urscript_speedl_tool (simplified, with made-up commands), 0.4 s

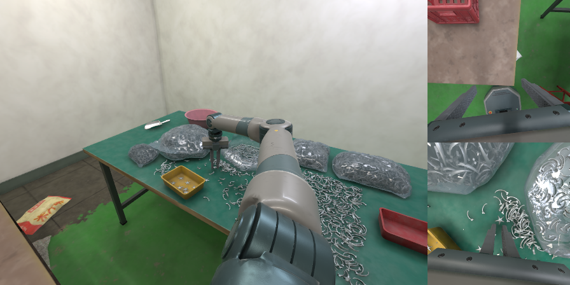R 8 584 817, 0 100 0, 100 0 7, 17. L -507 329 152, 0 100 0, 39 0 92, 128. Camera 609, 0 47 88, 100 0 0

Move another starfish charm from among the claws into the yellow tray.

right: speedl(in_tool([-0.001, 0.001, 0.021, 0.00, 0.00, 0.00]), a=5)
right: rq_move(221)
left: speedl(in_tool([0.000, 0.000, 0.000, 0.00, 0.00, 0.00]), a=5)
left: rq_move(0)
